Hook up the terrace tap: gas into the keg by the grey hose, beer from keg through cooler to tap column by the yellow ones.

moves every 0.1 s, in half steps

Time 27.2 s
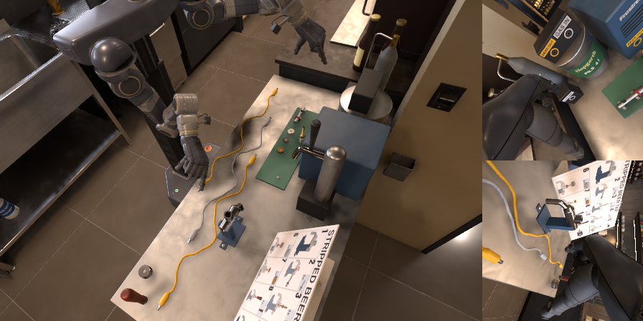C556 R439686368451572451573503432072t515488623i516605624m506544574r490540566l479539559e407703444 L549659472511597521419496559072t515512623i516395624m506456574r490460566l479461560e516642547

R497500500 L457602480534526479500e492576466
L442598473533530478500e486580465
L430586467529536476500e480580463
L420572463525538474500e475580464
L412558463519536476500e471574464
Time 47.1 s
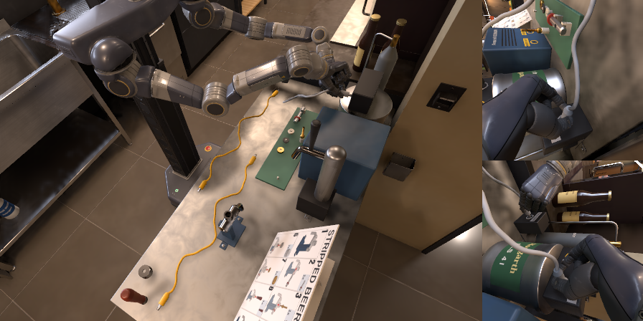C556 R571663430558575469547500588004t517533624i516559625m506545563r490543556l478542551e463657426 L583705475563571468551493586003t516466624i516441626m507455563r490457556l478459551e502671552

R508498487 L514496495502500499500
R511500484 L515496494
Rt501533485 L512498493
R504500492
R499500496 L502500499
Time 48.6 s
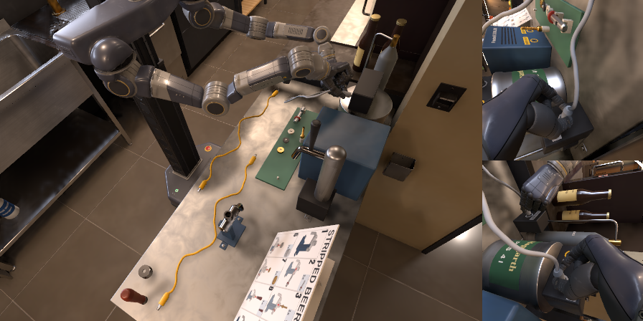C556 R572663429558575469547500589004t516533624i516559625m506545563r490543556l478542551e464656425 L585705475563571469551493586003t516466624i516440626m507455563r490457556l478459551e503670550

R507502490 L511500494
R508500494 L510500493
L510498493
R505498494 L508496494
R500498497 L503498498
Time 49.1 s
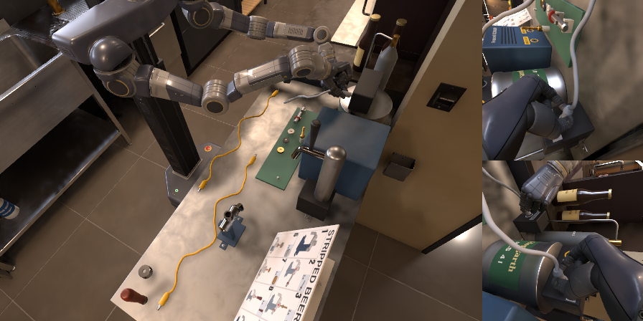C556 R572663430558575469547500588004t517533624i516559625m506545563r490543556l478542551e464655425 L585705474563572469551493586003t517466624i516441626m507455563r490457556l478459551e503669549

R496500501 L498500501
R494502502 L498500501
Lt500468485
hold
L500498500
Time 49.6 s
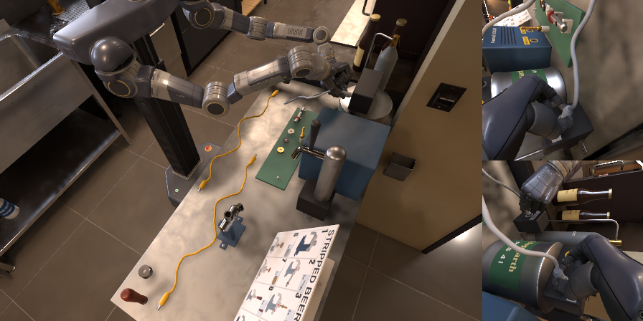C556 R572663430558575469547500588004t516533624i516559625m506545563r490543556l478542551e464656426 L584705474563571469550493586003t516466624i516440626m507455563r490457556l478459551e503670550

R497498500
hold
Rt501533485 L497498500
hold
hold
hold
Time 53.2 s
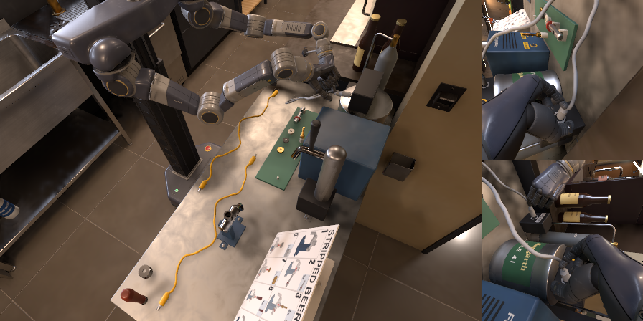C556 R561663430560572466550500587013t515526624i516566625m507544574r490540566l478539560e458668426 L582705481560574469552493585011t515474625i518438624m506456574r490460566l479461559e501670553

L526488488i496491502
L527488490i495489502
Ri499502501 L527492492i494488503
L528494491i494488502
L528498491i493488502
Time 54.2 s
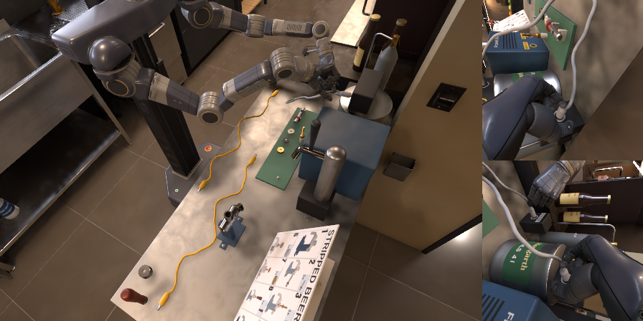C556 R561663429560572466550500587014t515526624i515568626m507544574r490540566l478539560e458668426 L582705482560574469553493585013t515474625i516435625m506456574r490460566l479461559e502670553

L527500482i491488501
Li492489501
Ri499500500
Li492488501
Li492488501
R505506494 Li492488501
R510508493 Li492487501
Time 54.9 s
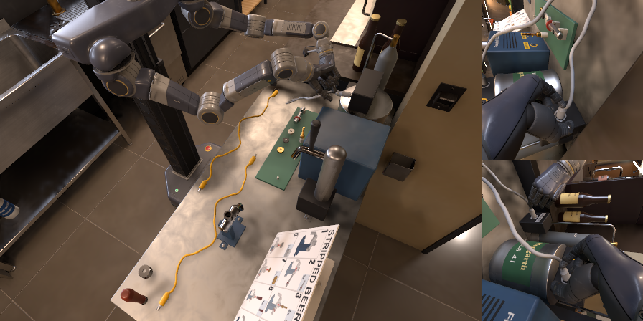C556 R562663429560572466549500587014t515526624i515568626m507544574r490540566l478539560e458668426 L583705482560573468553493585013t515474625i515434625m506456574r490460566l479461559e502670553

R510508493
hold
Li493487500
Ri500501500
R507506492
L520502487
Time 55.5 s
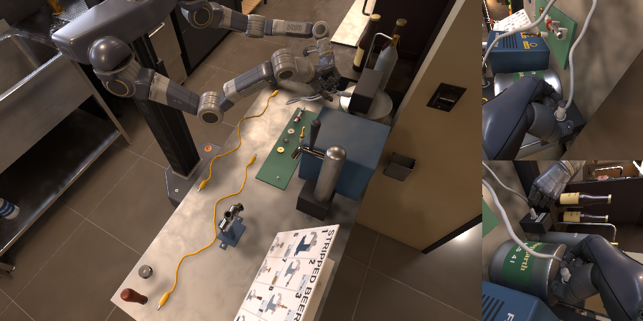C556 R562664429561572466549500587014t515526624i515567625m507544574r490540566l478539560e458668426 L583705482561573468552493585014t515474625i515433625m506456574r490460566l479461559e502670553

L510500493
L500500497
L488500501
R502502493 L484496505i494491500
L485484504i499505500
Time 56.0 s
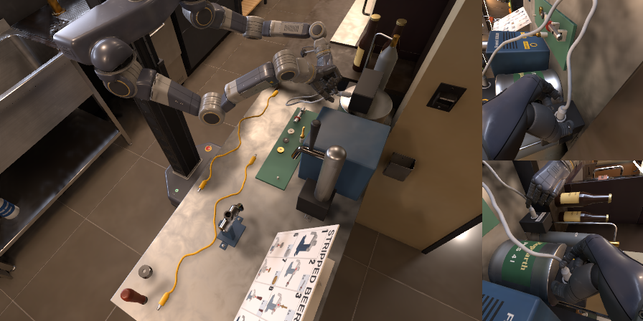C556 R563664429560572467549499587014t515526624i515567625m507544574r490540566l478539560e459668425 L581704483562572469551493586020t515474625i513420627m506456574r490460566l479461559e499672555

Ri499500500 L490472500i501511499
L494466492i502512499
L498472481e513482500
L504486465
L513504460
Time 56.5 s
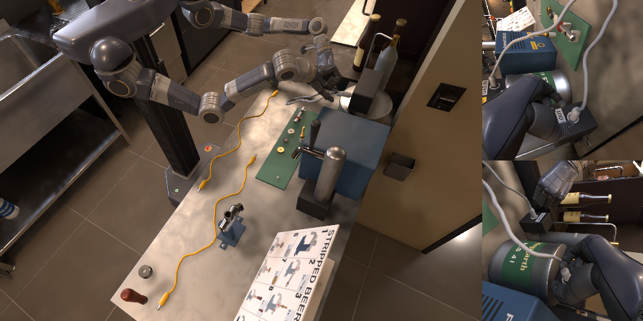C556 R563664429560572466549500587013t515526624i515566625m507544574r490540566l478539560e458667426 L581699478562572469550493586014t515474625i515432626m506457574r490460566l479461559e500669555

Ri499502500 L519522468
L520530480
L513530490
Ri499502501 L506524498
hold
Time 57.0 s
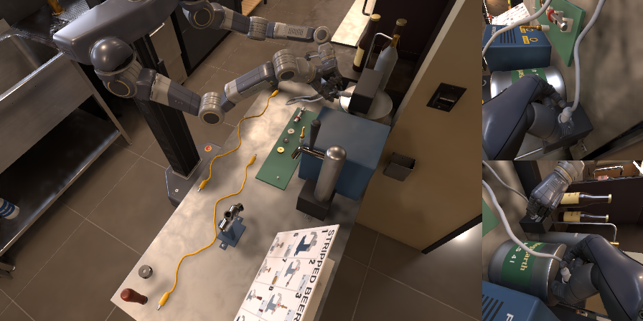C556 R563664429560572466549500587014t515526624i515567625m507544574r490540566l478539560e458667426 L585706475563572469550493586014t515473625i515432626m506457574r490460566l479461559e503670550

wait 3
L499500498
hold
L500500497
hold
hold
L499498498
hold
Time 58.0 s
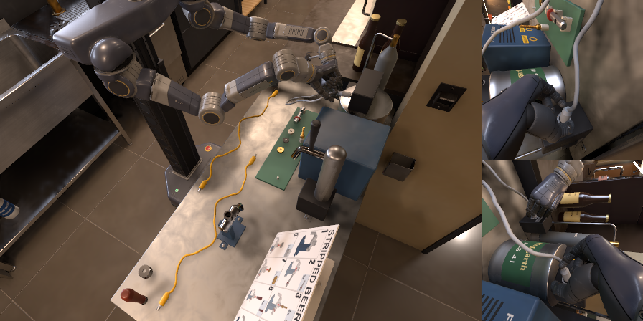C556 R563664429560572466549500587014t515526624i515567626m507544574r490540566l478539560e458667426 L585706474563572469550493586014t515473625i515432626m506457574r490460566l479461559e503670549

Ri498503500 Lt500497500i500504500
Lt500495500i500506500
Lt500495500i500506500
Lt500495500i501507500
Lt500495500i501507500
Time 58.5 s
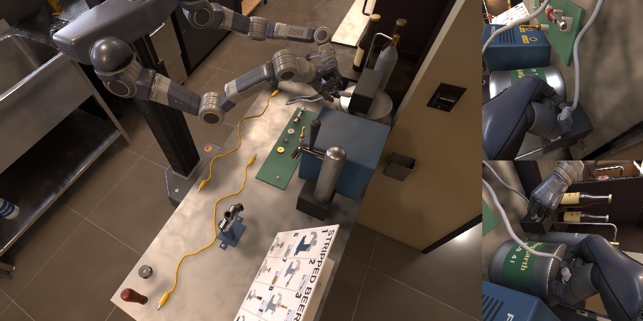C556 R563664429560572466549500587014t515526624i515567625m507544574r490540566l478539560e458667426 L585706474563572469550493586006t515469625i515438626m506456574r490460566l479461559e503670549

Lt500497499i500504499
Lt501488496i502513495m500500498r500499498l500500499
Ri499502500 Lt502478491i504521490m500500497r500500497l501500497
Lt503474490i505525489
Lt503475490m500500497r500500497
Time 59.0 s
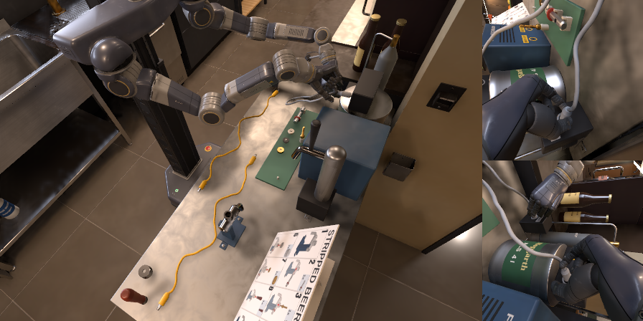C556 R563664429560572466549500587014t515526624i515567625m507544574r490540566l478539560e458667426 L585706474563572469550493586004t515467624i516440625m506456571r490460563l479461557e503670549

Li505525489m500500497r500500497l501500498
Li505525489m500500497l500500498
L497498500m500500497r500500497l500500498
L494498499m500500497r500500497l500500498
L493498500
Lm500500497r500499497l500499498
L493498500
hold
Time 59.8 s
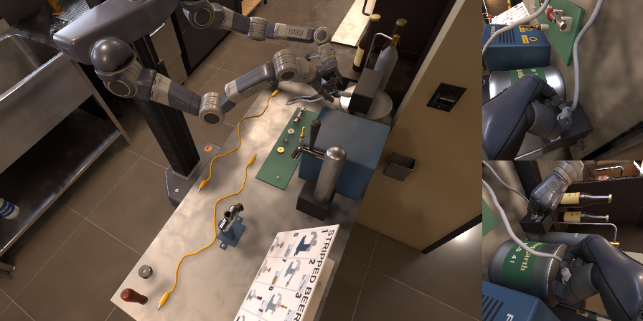C556 R563664429560572467549500587014t515526624i515567625m507544574r490540566l478539560e458668426 L585706474563571469550493586004t514467624i516440625m506456565r491459557l479460552e503670549

Ri500503501 Lm500499498r499499499l500499499
Lt503479492i504522491
Lt501491497i501509497m500500499
L491496502t500501500i500499500m500501501r501501500l500501501
Ri499503500 L488494504t500502500i500498500
L486490505t500503500i499497500
Ri498503500 L480480507t501503500i500496500
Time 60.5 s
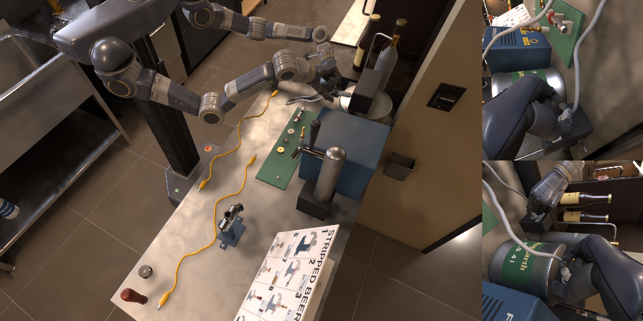C556 R563664429560572466549500587014t515526624i516567625m507544574r490540566l478539560e458668426 L583705475563572469550493586007t514469624i515438625m506456564r491460557l478460552e502671551

L474468509500498503500t501509500i500490500m500501503r500501502l501500502e491492524
Ri498502501 L468440507497494510500t501517500i500483500m500502504r499499505l501501504e496482528
L463412500496488518500t500523500i499477500m500500507r499500505l500501503e505470526
L470400487494482525500t500526500i500474500m500500506r499500503e521456514
L484396472493476530500t500524500i500477499m500499505r500500502l500500502
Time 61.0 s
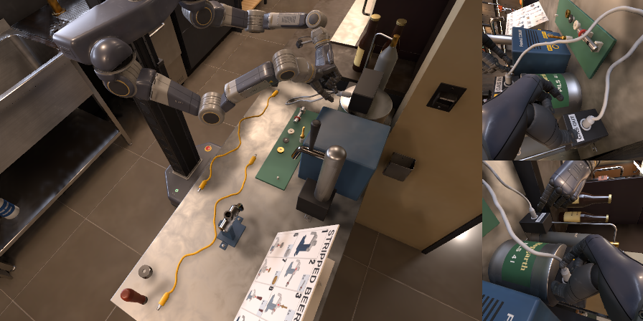C556 R563664429560572466549500587014t515526624i515567626m507544574r490540566l478539560e458667426 L575687476556578472543501590043t515493625i515412626m506457571r490460562l478461556e502664557

L496400455491472534500r500500502
Ri499502500 L503406448492468536500m500499502r500500502
L510414443492466536500m500500501r500500502l501500502e544434462
L513420440492466533500r500500502e542432456
Ri499502500 L516426435493464530500r500500502l500500502e538436447
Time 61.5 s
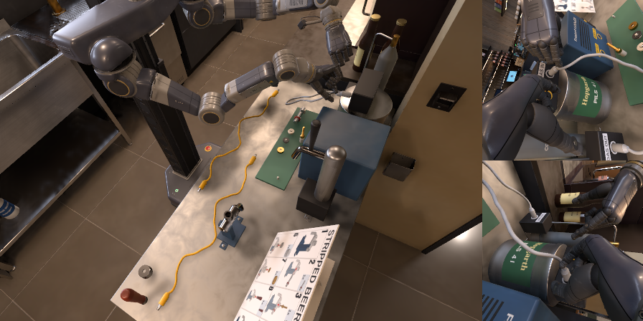C556 R563664429560572466549500587014t515526624i515567626m507544574r490540566l478539560e458667426 L576664464537590479515516598066t515509624i515398625m506456574r490460564l479461558e514647549

L517432430493462530500l500500501e533438440
L519440426494462529500
L522448423496462528500
L526458418498460527500
L528472414498460524500
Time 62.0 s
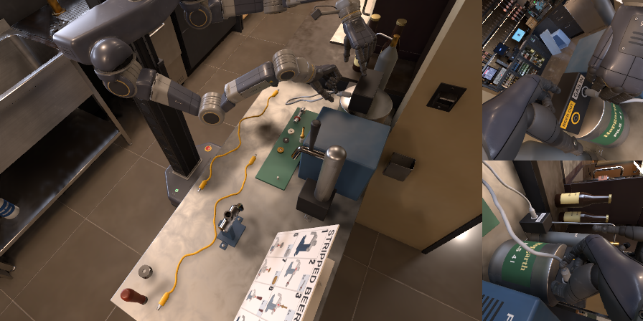C556 R563664429560572466549500587014t515526624i515567626m507544574r490540566l478539560e458667426 L582647442514598485470519594066t515509624i515398625m506457574r490460566l479461560e521630528

L527492420500464520500
L526514431499470516500
Ri499502500 L521534454500480510500
L512546479
L504542495500496500500
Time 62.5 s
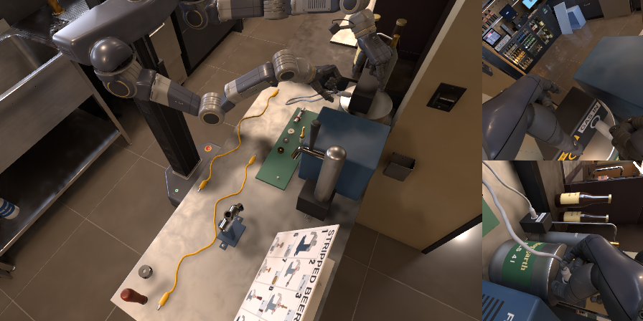C556 R563664429560572467549500587014t515526624i515568625m507544574r490540566l478539560e458667426 L587650427504599487448513584066t515509624i515398625m506457574r490460566l479461560e520626508

L495528504e504512512
R504502492 L489514506
R507502490 L486504505
R511500484i499502500 L488504504
R512498483 L486504505
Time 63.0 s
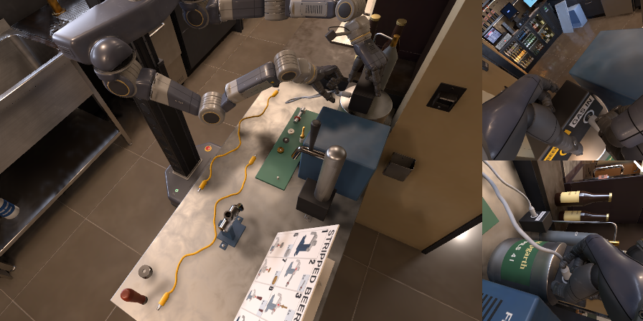C556 R564664428560572467549500587014t515526624i515567625m507544574r490540566l478539560e459666425 L586656427505599486446514583068t515509624i514396624m506457574r490460566l479461560e521629513

R516496481 L484504505
R518496477 L482504506i502506502
R519494476 L484504505i503510504
R524494475 L487506502i504514506
R524492475i496504501 L490506500i504519507
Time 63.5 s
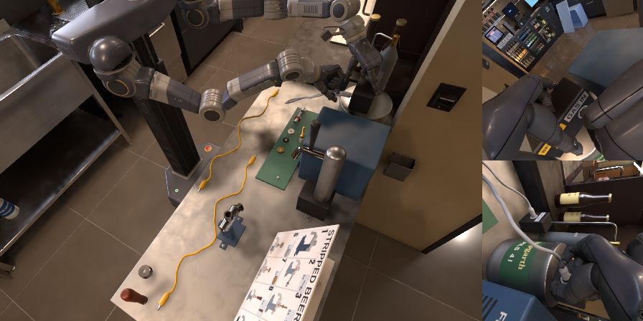C556 R565663428560574468547500588013t515526624i518565624m507544574r490540566l478539560e460663425 L583656429505599486446515583073t515509624i512385619m506457574r490460566l479461560e521630517

R520490473i495506502 L492506499503504500500i505523508
R517488470i494507502 L492508499i506525509
R516488468i493507502 Li506527509
R514492469i493506501 Li506528509
R511498474 Li506530508
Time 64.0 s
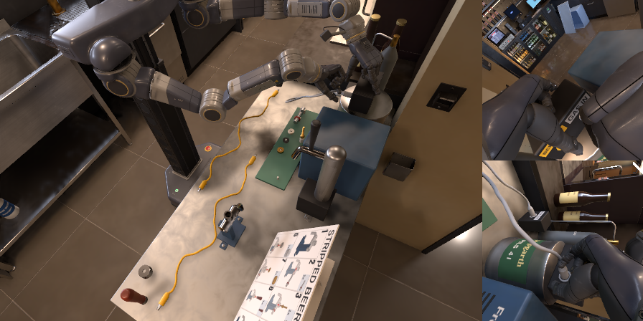C556 R565662427560574468546500589014t515526624i517567626m507544574r490540566l478539560e461662424 L583655429506599485446516582071t515509624i512389621m506457574r490460566l479461560e522630517

R514502475 Li507531508
R515504476i493505500 Li507533508
R516504478
R518504481i493505500 Li507534508
R515506484 L498510497
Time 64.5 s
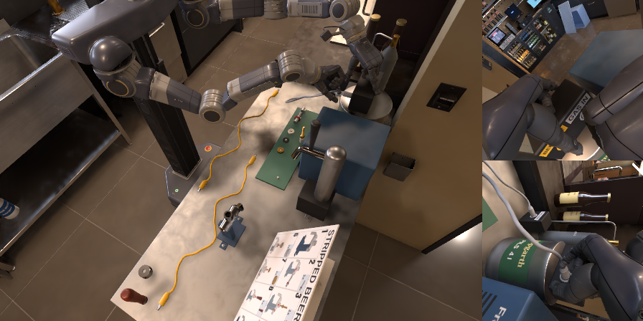C556 R565663427560573469546500589013t515526624i515566625m507544574r490540566l478539560e460663424 L584655429506599485445516582071t515509624i514389621m506457574r490460566l479461560e522630517

R509506486 L510508490
R504506489 L513508488i505532507
R501504494 L513508490
R499502498i494506500 L511506492
R497502502 L509502496i502516502
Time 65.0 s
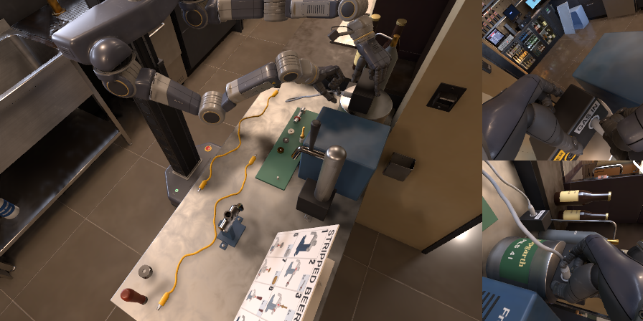C556 R564663427561572467548500588014t515526624i514568626m507544574r490540566l478539560e459665425 L588654425505599486446515583060t515509624i519411628m506457574r490460566l479461560e521627509

R495500506 L506488498i500509501
R493498508i495504500 L501472502i499503500
R493498508i495503500 L497474502i498497499
L496486501i499491499
Li497482497
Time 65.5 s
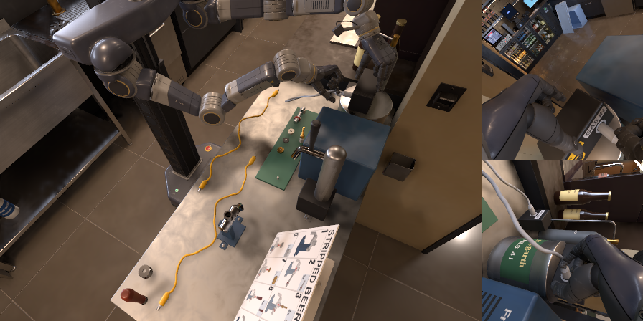C556 R564663428560572466550500587014t515526624i514568626m507544574r490540566l478539560e459667425 L590650425505599487447513584057t515509624i518417629m506457574r490460566l479461560e520624504

Ri496503499 Li497482496
Li497487497
hold
Ri496503500 L495498504t500499500
L494496505
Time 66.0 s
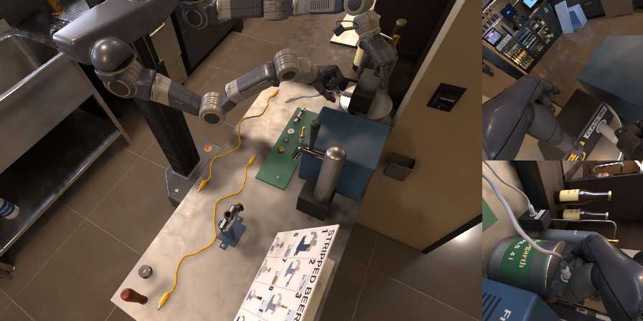C556 R564663428560572465550500587014t515526624i515568625m507544574r490540566l478539560e459667425 L590650425505599487447513584066t515509624i515400626m506457574r490460566l479461560e520624505

L494498505
hold
hold
hold
R499488506i497503500 L495482506
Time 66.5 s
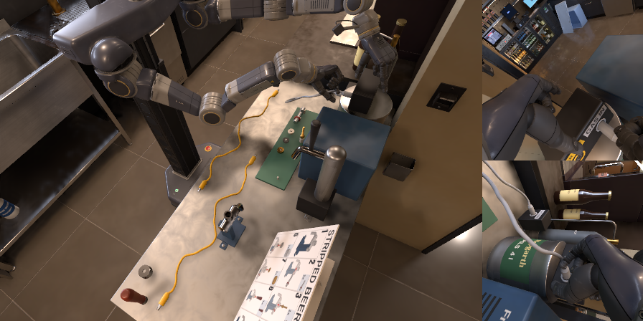C556 R564663428560572465550500587014t515526624i515568625m507544574r490540566l478539560e459667425 L590650426505599487447513584065t515508624i515400625m506457574r490460566l479461560e520624505

R503480508 L495466516
R512480516 L494460535
R522490519i497502500 L487464550
R529502508i500498500 L478476564e507502572
R532508499 L469486566e504508582
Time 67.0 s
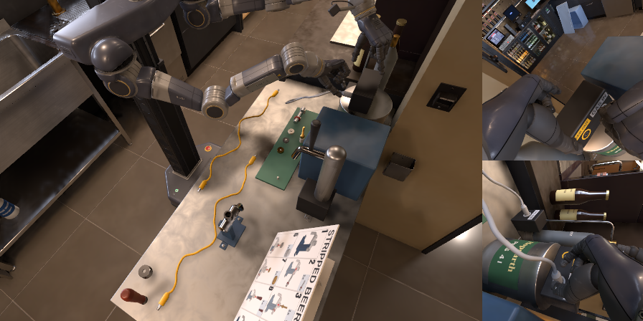C556 R570661431560572466550500587015t515526624i514570626m507544574r490540566l478539560e462661426 L587641438505599487447514584065t515508624i515400625m506457574r490460566l479461560e521622517

R522514493i501497500 L471494554e501512564
R513514490 L476498538e500506543
R504508492 L483498518e499506518
R499500496 Le500500500
hold
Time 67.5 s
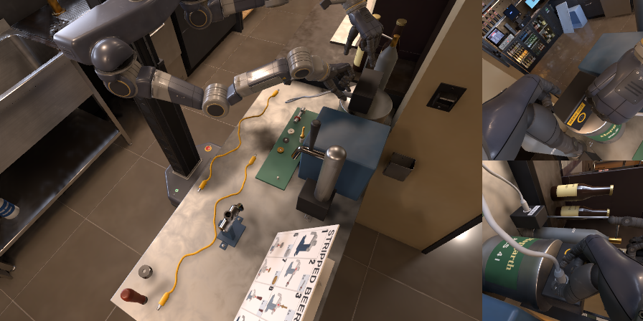C556 R573663429560572466550500587014t515526624i515567626m507544574r490540566l478539560e463658426 L583641445505599487447514584065t515508624i515400625m506457574r490460566l479461560e521623528

hold
R496500501
hold
R494498502 L497498500
R491496502
R490494503
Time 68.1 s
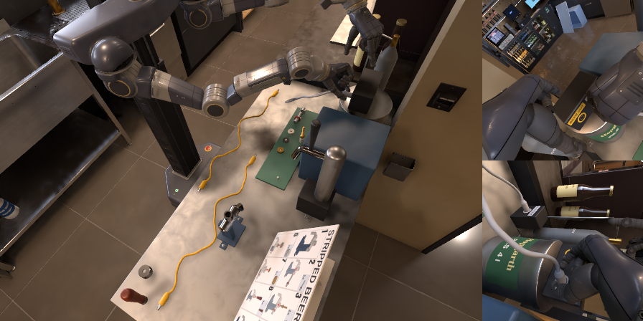C556 R573664429560572466550500587014t515526624i515567626m507544574r490540566l478539560e463659426 L583641445505599487447513584065t515508624i515400625m506457574r490460566l479461560e521623528

R492494503 L496498498
hold
hold
hold
Rt500505500i500494500
L497498500
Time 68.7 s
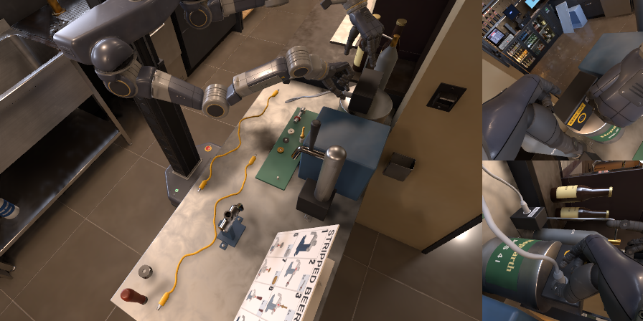C556 R572663430560572466550500587013t515527624i515567626m507544574r490540566l478539560e463659426 L583641445505599487447513584065t515508624i515400625m506457574r490460566l479461560e521623528

Rt500505500i500493500
Rt500499500i501493500
Ri501493500
Rt500502499i501496499
Rt500512497i501492497m500500499r500500499l501500499
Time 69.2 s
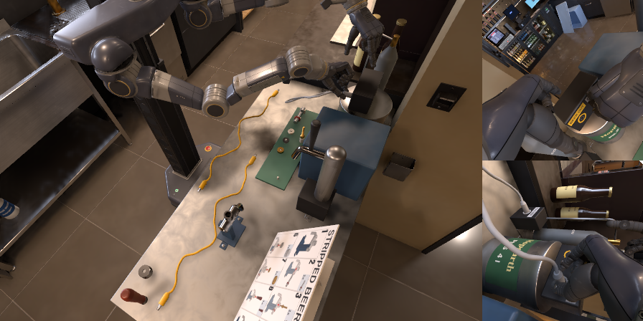C556 R572663430560572466550500587008t515528625i516558626m507544574r490540566l478539560e463659426 L583641445505599487447513584065t515508624i515400625m506457574r490460566l479461560e521623528

Rt502522494i503484493m500500497r500500497l501500497
Rt503529490i505476489
Rm500500497r500500497
Ri505475489m500500497r500500497l501500497
Rm500500497
Rm500500497r500500497
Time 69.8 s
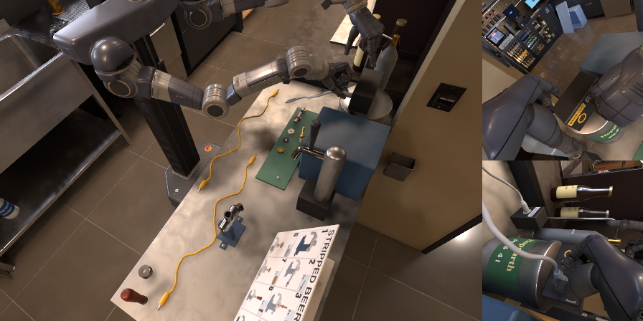C556 R572663430560572466550500587004t515531625i516557626m507544569r490540561l479539555e463659426 L583641445505599487447513584065t515508624i515400625m506457574r490460566l479461560e521623528

R496498501m500500497r500500497l500500498
R494498502
R492498503m500500497r500501498l500501498
hold
R492498503m500500497r499501499
hold
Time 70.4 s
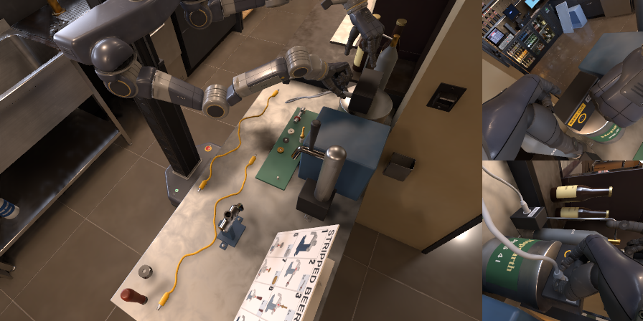C556 R572663430560572466550500587005t515531624i516557626m507544564r490541558l479540552e462659426 L584641445505599487447513584065t515508624i515400625m506457574r490460566l479461560e521623528

Rm500501498r499501499l500501499
hold
Rt502517495i503485494 Lt500491501i500505500
R491496504t500503499i500497499m500499501r500499500l500499500 L493498500t500486501i500510500
R489494506t500499500i500501500r500499501l500499501 L491498502t500487500
R486490508t500497500i499502500 L491498504t499490499
R480484510t501497500i500503500 L483498508t499491500i500506499
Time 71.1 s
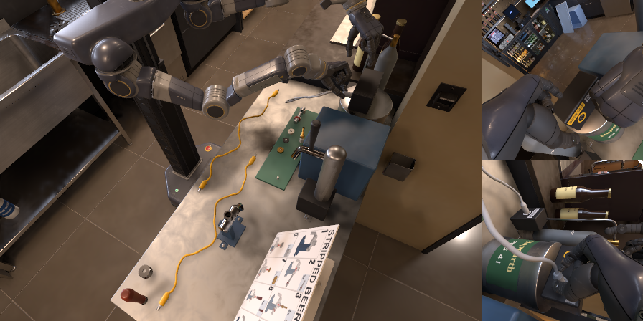C556 R571662431560572466550500587008t514528625i516559626m507544564r490540558l478540552e462660426 L583641445505599487447513584045t515494624i515410626m506457574r490460566l479461560e521623529

R470478510500502500500t500495500i499508500m500500501r500500501l501500501 L474500512t500495500i500509500
R453474508500506500500t500488500i499515500m500498503r500500503l501499504 L467506520502498499500t500495500i500504500
R424474502500514500500t500485500i499519500m500499507r500500503 L453514530504498499500i500504500
R401482492500522503500t500489500l500500502e470554510 L443522540506498498500t500497500i500503500
R393496478500528503500m499501506r500501504l500500502e464558509 L441528542508496497500t500501500i500501500
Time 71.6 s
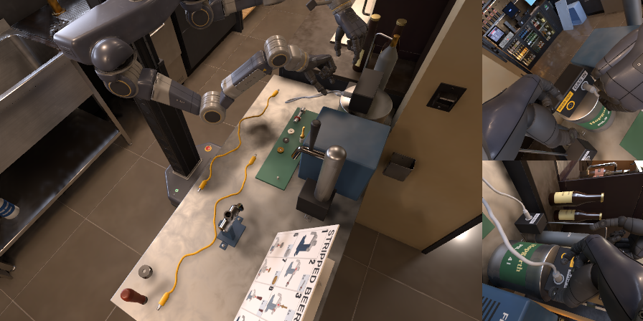C556 R558657432558572461556500583028t515516625i514576626m507542569r490540561l479539556e457669428 L575644451506599489446512583035t515487624i515417626m506457574r490460566l479461560e519627541

R396508468500532503500t500499500m499501504 L444534542511496494500t500496500i500505500e482510556
R398518461501534504500 L447538540512496493500t500501500i500501500e481506552
R400522457501536504500r500500502l500500502 L449540538512494493500e480506547
R404526455500538503500 L450542537514492492500t500502500
R405528454500540503500 L449542536516492491500
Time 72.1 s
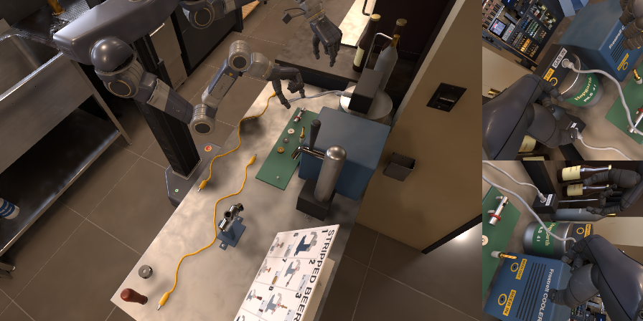C556 R527661421540573445580501559034t515513625i514581626m506543574r490541565l478539559e445684429 L559655464513599501442507581033t515487624i515420626m506457574r490460566l479461560e513629556

R405530454500540503500r500499501l501500501 L449544536516492491500
R405532454500540503500 L448544534517492490500
R407534452500540503500 L447544532519492488500e488494521
R408536451500540503500 L447546532519492488500e490492517
R408536451500542503500 L448546531518492487500e494496509
